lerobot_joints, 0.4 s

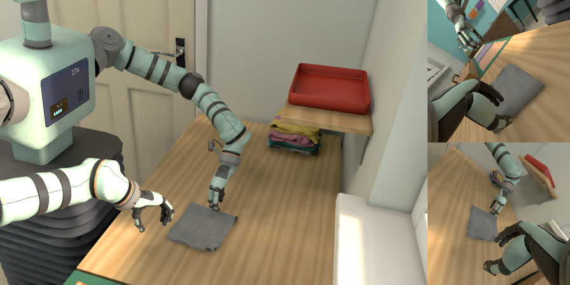R joints 67 79 -75 131 68 -45 43, 419 -171 126, 3 1 -100, 66 75 3, 40, tips 12 13 104, 18 65 105, 3 65 105. L joints 62 36 -60 76 115 -67 -42, 515 43 41, 4 -6 -100, 11 99 -5, 28, tips 12 -19 105, 18 -60 105, 4 -60 105. Torso joints 229. Base. Camera 727 -720 723, -25 82 -52, 95 30 2
{"right_j1.pos": 66.9, "right_j2.pos": 79.3, "right_j3.pos": -75.4, "right_j4.pos": 130.6, "right_j5.pos": 67.8, "right_j6.pos": -44.8, "right_j7.pos": 43.4, "right_grip.pos": 49, "right_thumb_x.pos": 12.1, "right_thumb_y.pos": 13.2, "right_thumb_z.pos": 104.5, "right_index_x.pos": 17.7, "right_index_y.pos": 65.5, "right_index_z.pos": 105.5, "right_middle_x.pos": 3.3, "right_middle_y.pos": 65.5, "right_middle_z.pos": 105.2, "left_j1.pos": 62.3, "left_j2.pos": 36.0, "left_j3.pos": -59.7, "left_j4.pos": 76.4, "left_j5.pos": 115.1, "left_j6.pos": -66.6, "left_j7.pos": -41.7, "left_grip.pos": 35, "left_thumb_x.pos": 12.3, "left_thumb_y.pos": -19.0, "left_thumb_z.pos": 104.5, "left_index_x.pos": 17.9, "left_index_y.pos": -60.0, "left_index_z.pos": 105.2, "left_middle_x.pos": 3.7, "left_middle_y.pos": -60.2, "left_middle_z.pos": 105.3, "t1.pos": 229.5, "forward.pos": 0.0, "left.pos": 0.0, "turn_left.pos": 0.0}

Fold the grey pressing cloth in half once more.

{"right_j1.pos": 62.2, "right_j2.pos": 84.3, "right_j3.pos": -71.1, "right_j4.pos": 136.1, "right_j5.pos": 58.6, "right_j6.pos": -45.6, "right_j7.pos": 57.6, "right_grip.pos": 49, "right_thumb_x.pos": 12.3, "right_thumb_y.pos": 13.6, "right_thumb_z.pos": 104.5, "right_index_x.pos": 17.7, "right_index_y.pos": 64.9, "right_index_z.pos": 105.5, "right_middle_x.pos": 3.4, "right_middle_y.pos": 65.0, "right_middle_z.pos": 105.2, "left_j1.pos": 61.2, "left_j2.pos": 38.2, "left_j3.pos": -60.2, "left_j4.pos": 80.8, "left_j5.pos": 113.8, "left_j6.pos": -65.4, "left_j7.pos": -38.2, "left_grip.pos": 37, "left_thumb_x.pos": 12.4, "left_thumb_y.pos": -18.6, "left_thumb_z.pos": 104.6, "left_index_x.pos": 17.9, "left_index_y.pos": -60.6, "left_index_z.pos": 105.2, "left_middle_x.pos": 3.7, "left_middle_y.pos": -60.0, "left_middle_z.pos": 105.2, "t1.pos": 229.5, "forward.pos": 0.0, "left.pos": 0.0, "turn_left.pos": 0.0}
